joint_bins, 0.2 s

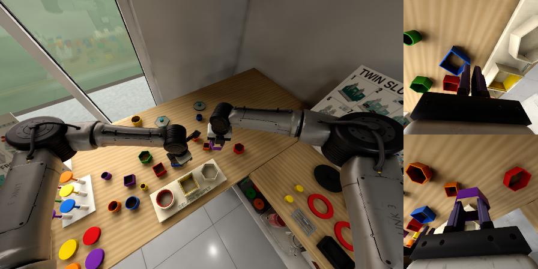R joints 95 17 -111 89 95 -71 68, 541 -36 96, 0 0 -100, 4 -100 0, 27. L joints 87 34 -103 114 82 -77 33, 446 113 75, 0 0 -100, -73 -68 1, 7. Torso joints 311. Base. Camera 229 7 627, 54 5 -84, 10 -100 0

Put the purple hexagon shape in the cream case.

131 131 126 159 120 131 154 82 129 142 129 113 132 129 103 24 128 128 128 128
